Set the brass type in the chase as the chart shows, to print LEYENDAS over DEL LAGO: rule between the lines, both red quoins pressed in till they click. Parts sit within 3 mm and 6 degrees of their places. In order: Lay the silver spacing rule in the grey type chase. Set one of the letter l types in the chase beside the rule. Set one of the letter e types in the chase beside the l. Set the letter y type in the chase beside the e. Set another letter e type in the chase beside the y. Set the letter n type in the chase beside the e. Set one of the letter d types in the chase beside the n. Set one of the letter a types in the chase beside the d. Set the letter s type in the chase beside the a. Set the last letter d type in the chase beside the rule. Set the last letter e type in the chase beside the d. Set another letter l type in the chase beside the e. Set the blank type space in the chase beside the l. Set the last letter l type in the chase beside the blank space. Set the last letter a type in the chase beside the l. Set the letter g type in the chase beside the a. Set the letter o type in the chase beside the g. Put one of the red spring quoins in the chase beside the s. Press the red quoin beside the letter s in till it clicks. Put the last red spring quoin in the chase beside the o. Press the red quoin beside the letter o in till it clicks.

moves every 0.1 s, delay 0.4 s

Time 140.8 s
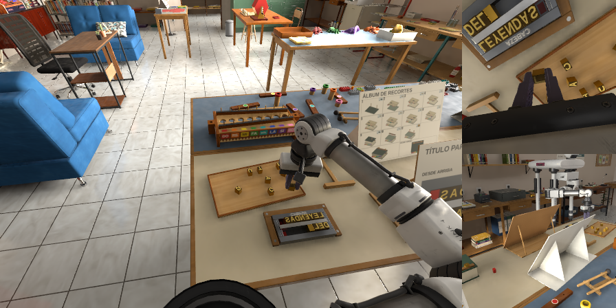C543 R550629344500600500402500520020e585578263 E492543

R506503474500538500500e501501472
R507502474500536500500e500500471
R506504474500534501500e499502471
R505508476500529501500e498504473
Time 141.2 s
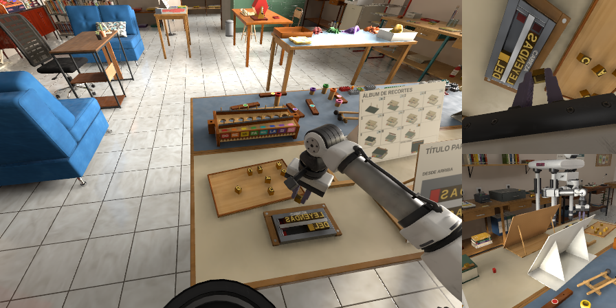C543 R552629333500600500427500568020e586577251 E492543

R505511479500520500500
R503515484499511500500
R501515493499505500500
R501512499
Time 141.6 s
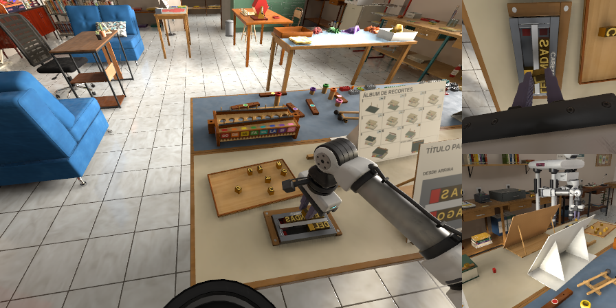C543 R555631321499600500471499596020e586578239 E492543

hold
R500501500
hold
hold
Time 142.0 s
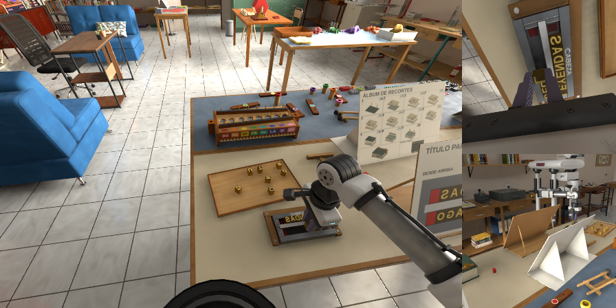C543 R556637316500600500486500599020e585581232 E492543

R500502500501500500500
R499505501
R499509502
R499511503
R500510502
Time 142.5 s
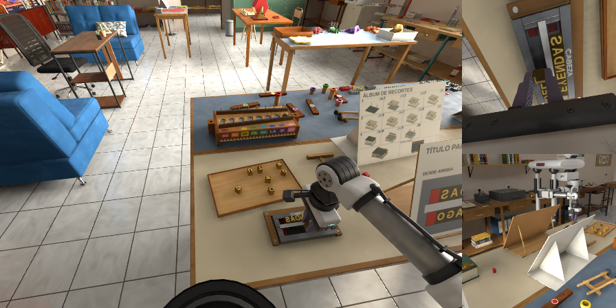C543 R556638316500600500486500599020e585582232 E492543

R501507500
R501505499
R502503500
hold
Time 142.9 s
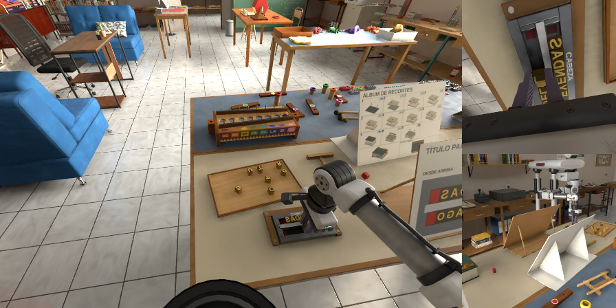C543 R556642317500600500486500599020e585584232 E492543

hold
hold
R500500500500500500510
R500500500500500500504
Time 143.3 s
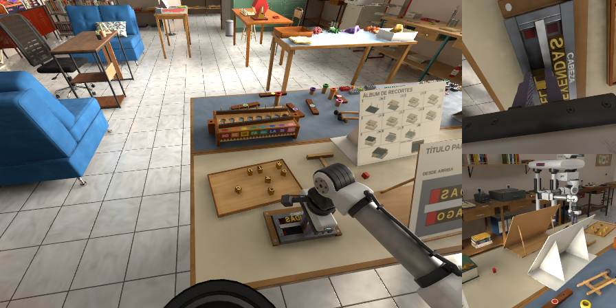C543 R556644317500600501486499599020e585585232 E492543

hold
hold
hold
hold
hold
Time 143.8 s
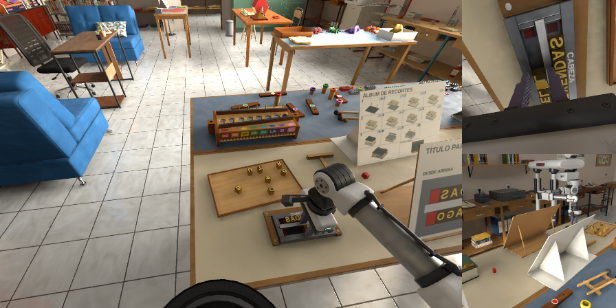C543 R556644317500600500486500599030e585585232 E492543

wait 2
R500490500500499500500
R499480502500498500500e501487503
R495473510500491500500
R492472521500482500500
R486477534500473500500
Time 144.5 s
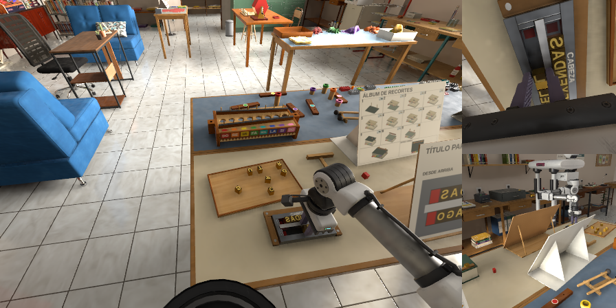C543 R556644317500600500486499599024e585585232 E492543

R482484545500467499500
R479491550500464499500e497492558
R478497551500464500500e493494557
R479500551500464500500
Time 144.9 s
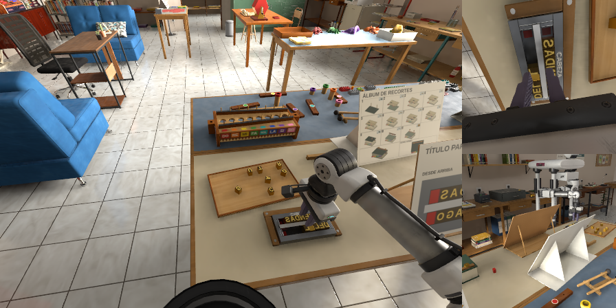C543 R554634321499600501472499596024e586580237 E492543

R479502551500464499500
R480506548500467499500
R483510542500471500500e484504541
R488515531501480500500e488505528
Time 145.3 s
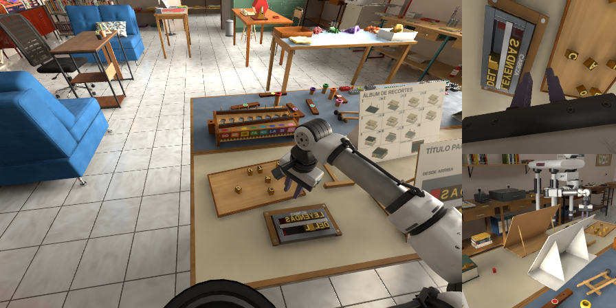C543 R546629342499600500429500570024e585576261 E492543

R493518519501490500500e492507516
R497519508501496500500
R499515503
R500509500
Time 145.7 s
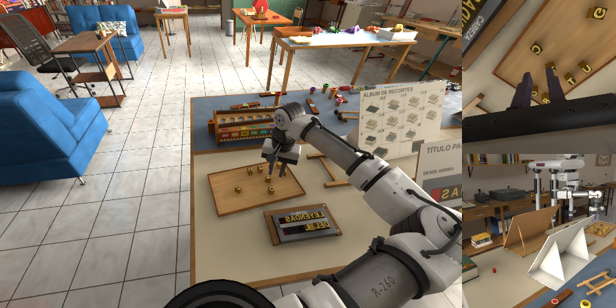C543 R539631362500600499404500528024e578578283 E492543

hold
hold
R499506499
R498511498500499500500
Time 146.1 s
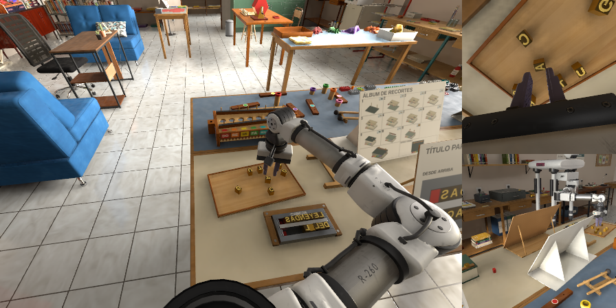C543 R537638367500600500402500519024e576582287 E492543

R498513499
R499511500
hold
R500502500
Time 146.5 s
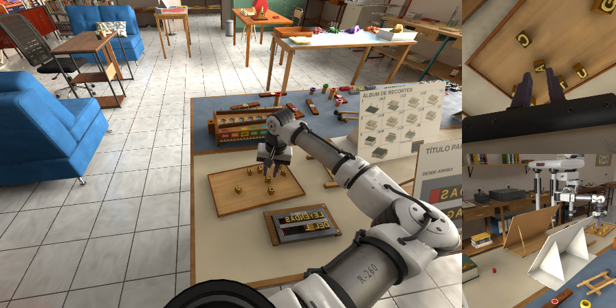C543 R536640367500600500402500519024e576583287 E492543

hold
hold
R500500499500500499476
hold
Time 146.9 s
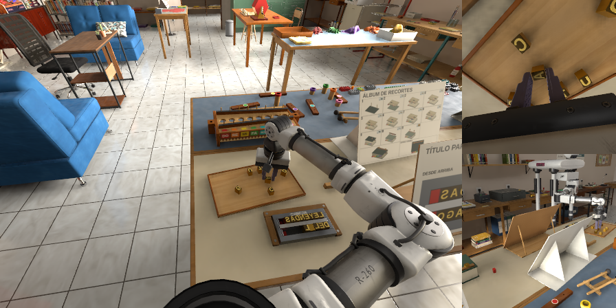C543 R536644367500600500402500518024e576585287 E492543

R500500500
hold
R500495500
R500486500
R501478499500499501500e501487499
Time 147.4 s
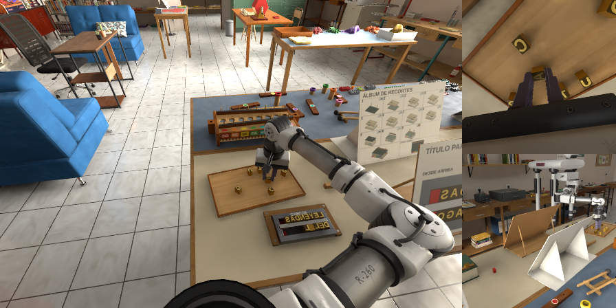C543 R536644367500600500402500518020e576585287 E492543

R501473496500497501500
R504475490500490500500
R507482480499480500500
R509487474500471500500
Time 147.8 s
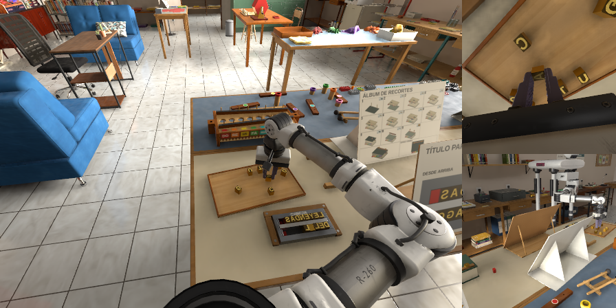C543 R536642367501600500402500518020e576584287 E492543

R510491470500467500500
R511494468500465500500
R511497468499464499500e511497469
R511499468499464499500e510496470
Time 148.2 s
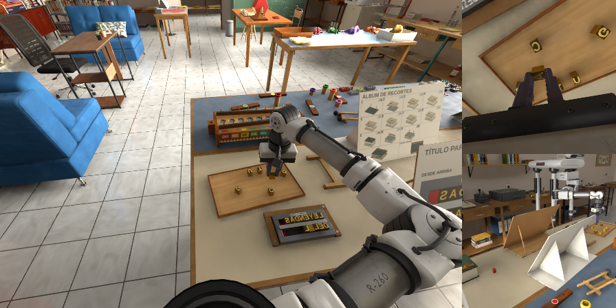C543 R538632361500600500400500497020e578580283 E492543

R511499468499465500500e508501467
R511500468500465500500e507503466
R511500468500464500500
R511501468499464500500
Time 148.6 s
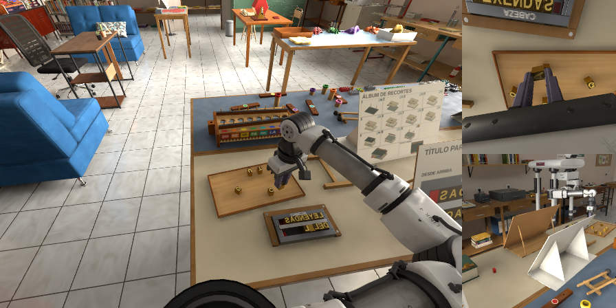C543 R542630347500600500415500447020e583580270 E492543

R511502468499464500500
R510503469500465500500e501505464
R509504471500468500500e499503467
R508508475500474499500
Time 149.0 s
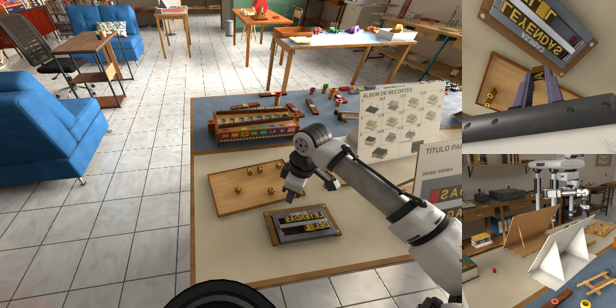C543 R547629333500600501453500411020e586580255 E492543

R507512479500482499500
R505516486499490500500
R502515494499496500500
R501511499
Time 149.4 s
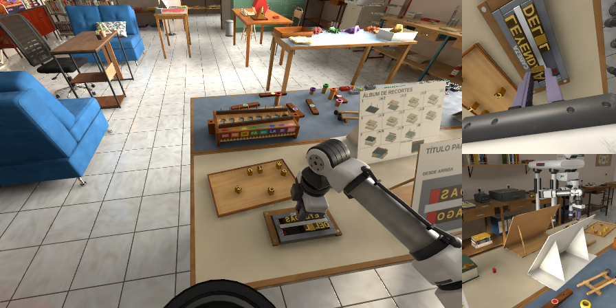C543 R550631320499600500501500400020e586583240 E492543

R500505500
hold
hold
hold
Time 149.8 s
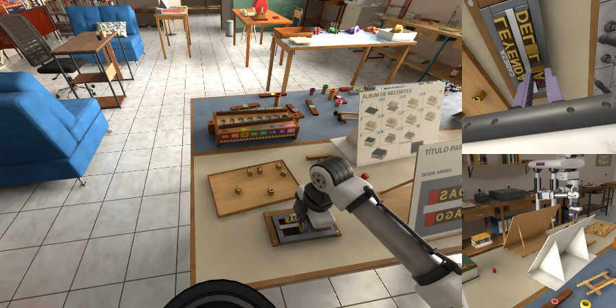C543 R552638315500600500514500401020e585587233 E492543

R500502500501500500500
R500505501
R499509503
R499511504500499500500
R500510502
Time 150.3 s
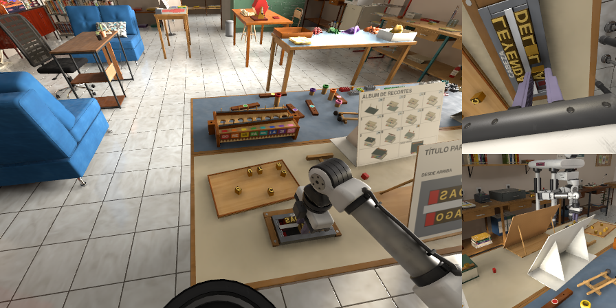C543 R552639315500600500514500401020e585587233 E492543

R501508500
R502505499
R502503500
R501501500
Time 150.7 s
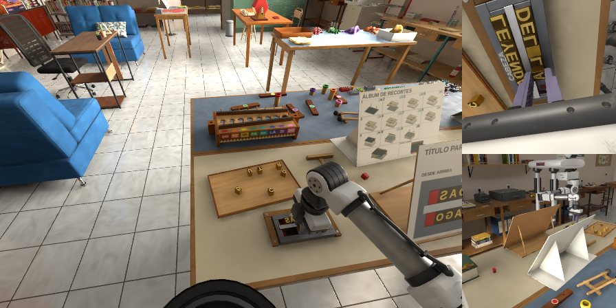C543 R552643316500600500515500401020e585589233 E492543

hold
hold
R500500500500500500510
R500500500500500500504
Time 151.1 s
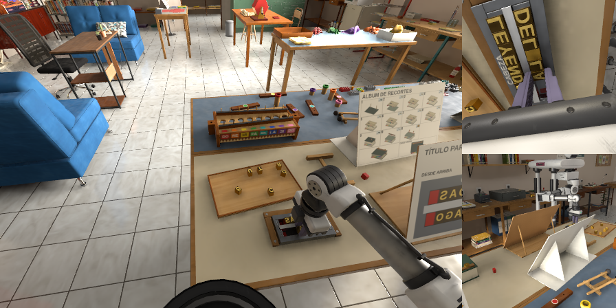C543 R552645316500600501515501401020e585591233 E492543

hold
hold
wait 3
R500491500
R498482501
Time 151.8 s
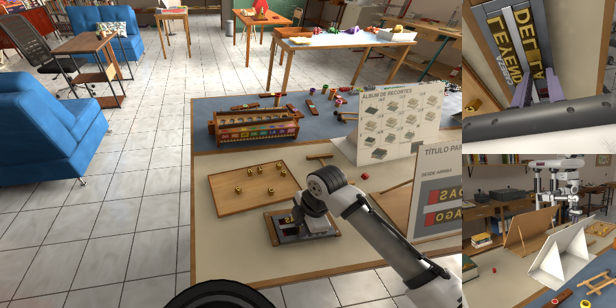C543 R552645316500600501515501401024e585591233 E492543

R493475506500497500500
R485473512500493500500
R475477520500489500500e503486535
R466483527500486500500e501486548
R461489531500485500500e498490554
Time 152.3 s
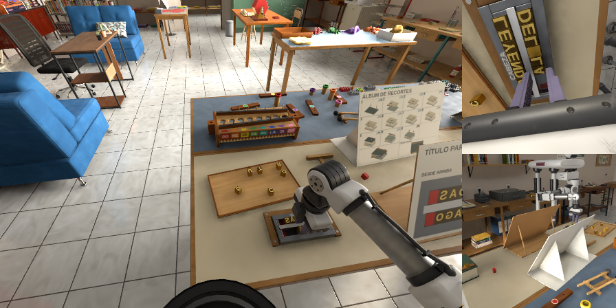C543 R552640317500600501515501401024e585589233 E492543

R459494533500484500500e495495555
R459498533500484500500e491496555
R458501532500484500500e486498556
R459502533500484500500e483499554
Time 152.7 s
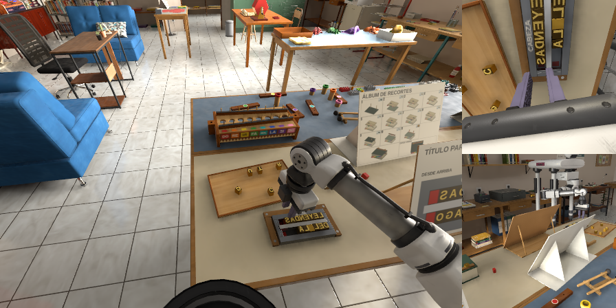C543 R540630326500600500532500405024e586583247 E492543

R460504532500485501500e481501549
R463506529500487501500e480502543
R469509524501489500500e482503535
R479515517501493500500e486506523
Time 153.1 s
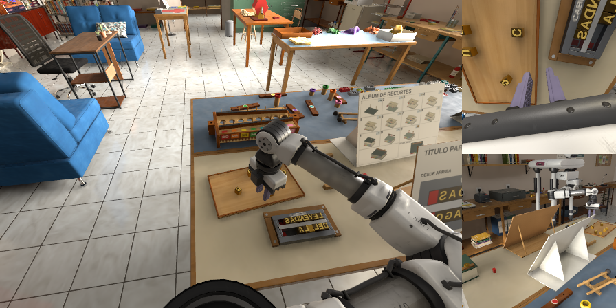C543 R523630341500600500554500416024e583581271 E492543

R487517510500496500500
R494516504
R498515500
R501508501
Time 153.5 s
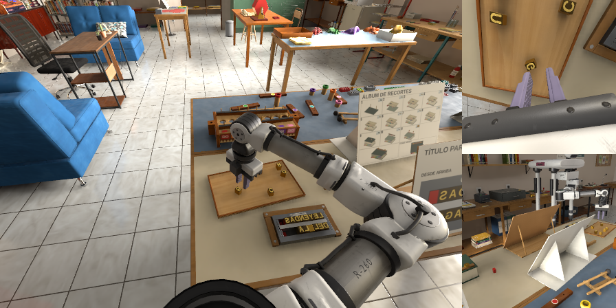C543 R509633353500600500568500427024e575581291 E492543

R501502500
hold
hold
R500503500501498500500
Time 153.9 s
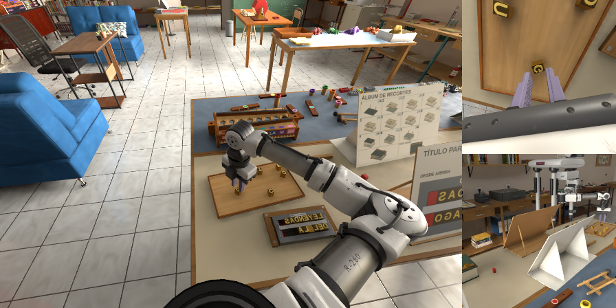C543 R507641354500600499570500428024e572586294 E492543

R500506500501495500500
R500507500500494500500
R499506500500494500500
R499508500
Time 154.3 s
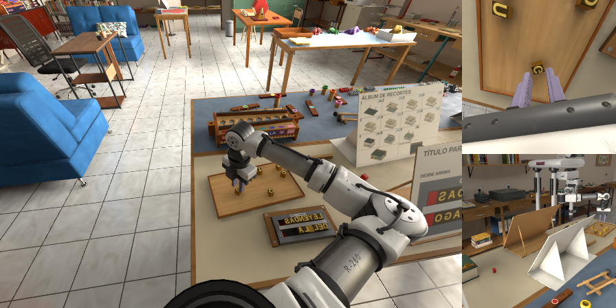C543 R507641354500600500570500428024e572587294 E492543

R500510500
R501507500
hold
R500500500
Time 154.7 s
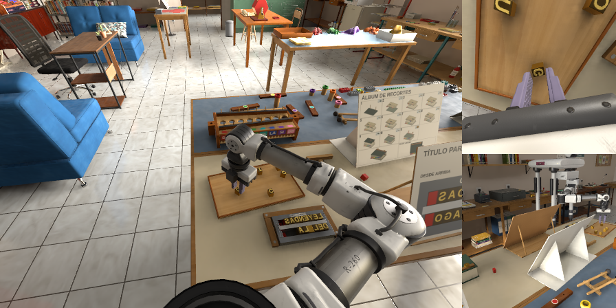C543 R507644354500600500575500434024e572588294 E492543

hold
R500500500500500500476
R500500500
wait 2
R500499500
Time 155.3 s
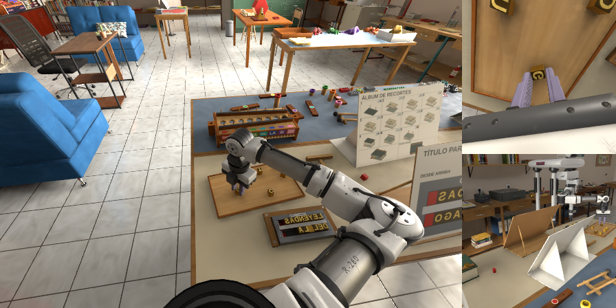C543 R507646354500600500575500434024e572590293 E492543

R500490500
R500481500
R502475498
R506474494500502500500
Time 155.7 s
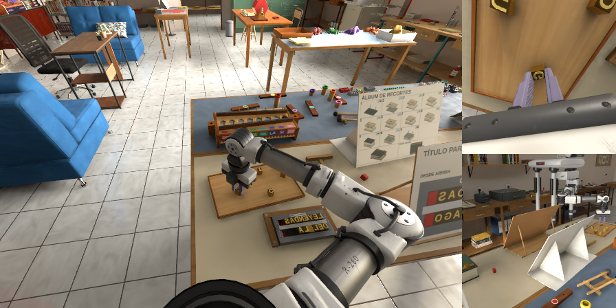C543 R507646354500600500575500434020e572590293 E492543

R517477485500508500500
R526482476500513501500e517491469
R534489470499517501500e520494459
R537494467499519500500e519498454
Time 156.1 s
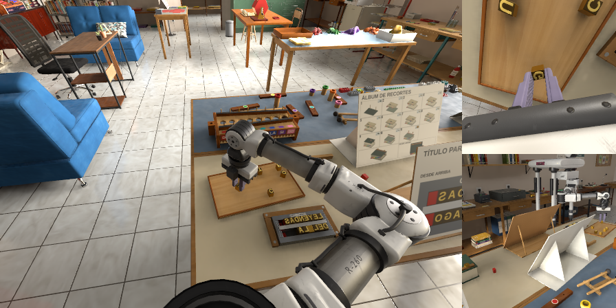C543 R507638354500600501575500434020e573587293 E492543

R538498465499519500500e518502448
R537499465500519500500e514502447
R538500465500519500500e510502446
R538502466499519500500e507502446
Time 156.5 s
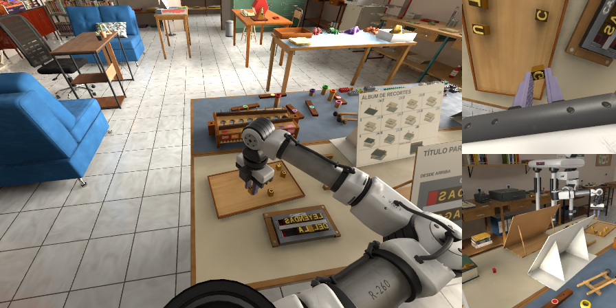C543 R519632343499600501560501420020e579583281 E492543

R536504468499518500500e503505449
R532506471499516500500e500503454
R525511477499511500500
R517514484500506500500
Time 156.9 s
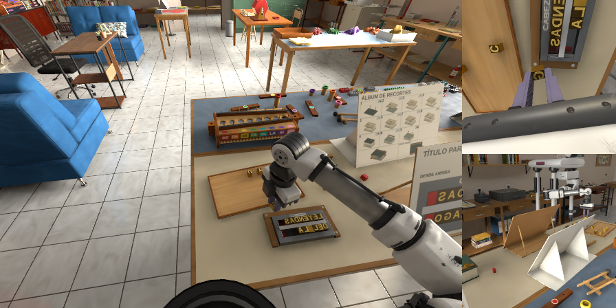C543 R535632328500600501535501406020e585584258 E492543

R509515492500503499500
R503514497
R500509500
hold
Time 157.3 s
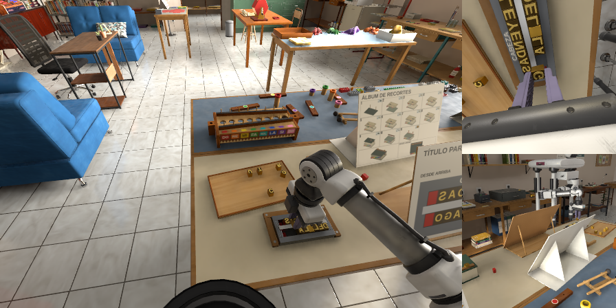C543 R547635316499600500516500401020e586586238 E492543

hold
hold
R500502500
R500504500
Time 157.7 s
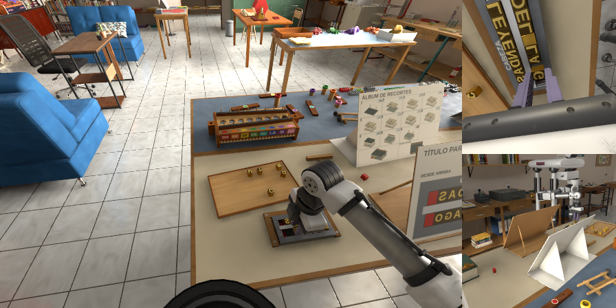C543 R548640315500600500514500401020e585589234 E492543

R500508502
R500511504
R500511502
R500509500
R501505499
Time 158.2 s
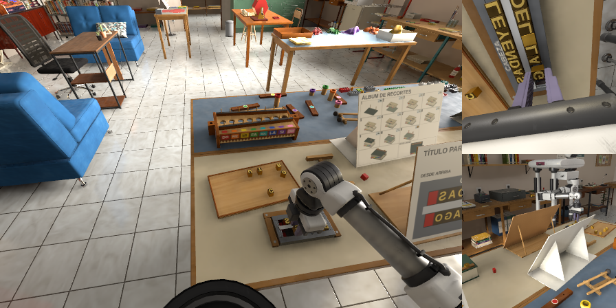C543 R548641315500600500514500401020e585589234 E492543

R501503500
hold
hold
hold
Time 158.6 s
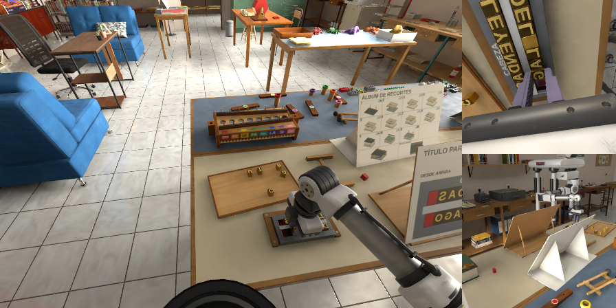C543 R548645316500600500514500401020e585592234 E492543

R500500500500500501510
R500500500500500501504
R500500500500500500500
hold
hold
